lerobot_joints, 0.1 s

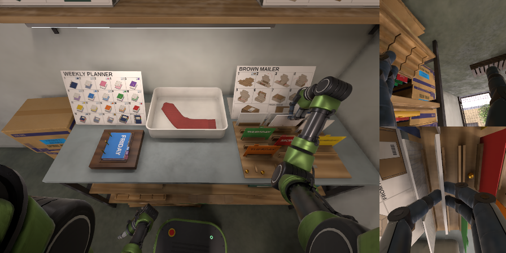R joints 24 36 93 18 -91 156, 653 -444 954, 3 -4 -100, -99 -10 -2, 0, tips 0 -8 144, 12 7 146, -12 7 146. L joints 2 -22 69 -42 -88 -1, 159 365 461, 9 49 -87, -89 43 16, 126, tips 0 75 145, 12 -74 147, -12 -74 147. Torso joints 524. Base. Head 6 53. Camera 107 6 1522, 60 6 -80, 10 -100 0
{"right_j1.pos": 24.1, "right_j2.pos": 36.5, "right_j3.pos": 93.1, "right_j4.pos": 17.7, "right_j5.pos": -91.3, "right_j6.pos": 155.8, "right_grip.pos": 0, "right_thumb_x.pos": 0.0, "right_thumb_y.pos": -7.8, "right_thumb_z.pos": 144.2, "right_index_x.pos": 11.5, "right_index_y.pos": 7.3, "right_index_z.pos": 146.2, "right_middle_x.pos": -11.5, "right_middle_y.pos": 7.0, "right_middle_z.pos": 146.5, "left_j1.pos": 1.6, "left_j2.pos": -21.7, "left_j3.pos": 68.7, "left_j4.pos": -42.2, "left_j5.pos": -88.2, "left_j6.pos": -1.3, "left_grip.pos": 100, "left_thumb_x.pos": 0.0, "left_thumb_y.pos": 75.2, "left_thumb_z.pos": 145.4, "left_index_x.pos": 11.5, "left_index_y.pos": -74.1, "left_index_z.pos": 146.5, "left_middle_x.pos": -11.5, "left_middle_y.pos": -74.1, "left_middle_z.pos": 146.5, "t1.pos": 524.1, "forward.pos": 0.0, "left.pos": 0.0, "turn_left.pos": 0.0, "pan.pos": 5.6, "tilt.pos": 52.7}

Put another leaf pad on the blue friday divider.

{"right_j1.pos": 18.8, "right_j2.pos": 30.3, "right_j3.pos": 111.3, "right_j4.pos": 10.7, "right_j5.pos": -92.8, "right_j6.pos": 153.7, "right_grip.pos": 0, "right_thumb_x.pos": 0.0, "right_thumb_y.pos": 13.9, "right_thumb_z.pos": 132.3, "right_index_x.pos": 11.5, "right_index_y.pos": -9.6, "right_index_z.pos": 137.6, "right_middle_x.pos": -11.5, "right_middle_y.pos": -10.8, "right_middle_z.pos": 137.3, "left_j1.pos": 1.7, "left_j2.pos": -21.7, "left_j3.pos": 68.7, "left_j4.pos": -42.2, "left_j5.pos": -88.1, "left_j6.pos": -1.3, "left_grip.pos": 100, "left_thumb_x.pos": 0.0, "left_thumb_y.pos": 75.2, "left_thumb_z.pos": 145.4, "left_index_x.pos": 11.5, "left_index_y.pos": -74.1, "left_index_z.pos": 146.5, "left_middle_x.pos": -11.5, "left_middle_y.pos": -74.1, "left_middle_z.pos": 146.5, "t1.pos": 524.1, "forward.pos": 0.1, "left.pos": 0.1, "turn_left.pos": 0.0, "pan.pos": 5.6, "tilt.pos": 52.6}
